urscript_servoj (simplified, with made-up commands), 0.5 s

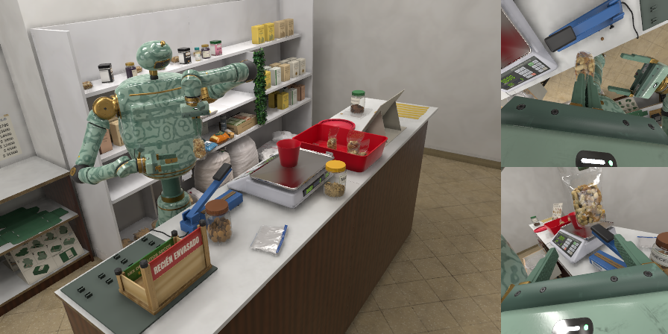R joints 14 33 -30 121 116 -54 -43, 347 -15 248, 11 99 -5, 99 -11 1, 100. L joints 119 27 -97 104 151 -110 102, 383 90 370, 0 0 -100, -15 -99 0, 2. Torso joints 529. Base. Camera 1874 -259 942, -84 32 -44, 38 92 -5
right: servoj([0.2484, 0.5841, -0.5212, 2.1200, 2.0285, -0.9375, -0.7528])
right: rq_move(24)
left: servoj([2.0815, 0.4767, -1.6893, 1.8153, 2.6385, -1.9210, 1.7845])
left: rq_move(251)
set_torso([0.529])
set_base([0.000, 0.000, 0.0000])

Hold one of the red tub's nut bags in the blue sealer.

right: servoj([0.2479, 0.5847, -0.5196, 2.1186, 2.0314, -0.9385, -0.7545])
left: servoj([2.0796, 0.4757, -1.6881, 1.8139, 2.6360, -1.9193, 1.7835])
left: rq_move(255)
set_base([0.000, 0.000, -0.0004])
